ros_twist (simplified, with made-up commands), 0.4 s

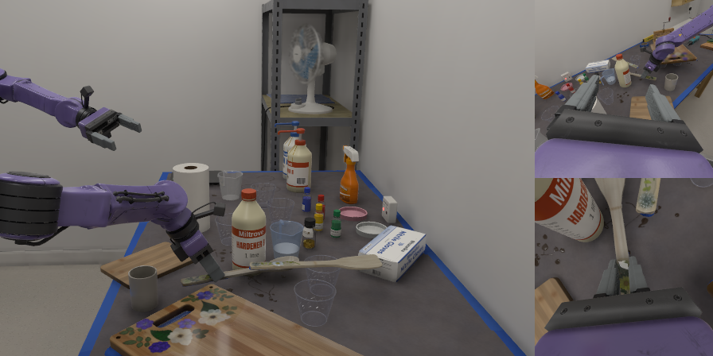R 544 -373 858, 49 -9 -87, -18 -98 0, 21. L 476 8 1108, 42 -89 -20, -87 -33 -36, 83. Camera 97 -1255 1391, 53 79 -30, 84 -55 1

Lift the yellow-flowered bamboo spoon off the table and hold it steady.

right_twist: {linear: {x: -0.001, y: 0.001, z: 0.160}, angular: {x: 0.00, y: 0.00, z: 0.00}}
right_gripper: {position: 0.000}
left_twist: {linear: {x: 0.000, y: 0.000, z: 0.000}, angular: {x: 0.00, y: 0.00, z: 0.00}}
left_gripper: {position: 0.083}
